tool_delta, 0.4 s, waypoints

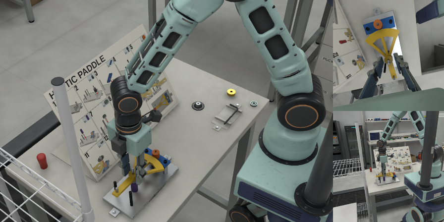R -92 918 724, 0 100 0, 80 0 -60, 37. Base. Camera 1008, 0 69 72, 100 0 0

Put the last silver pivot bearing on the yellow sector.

R500500491500500500501 B500500500
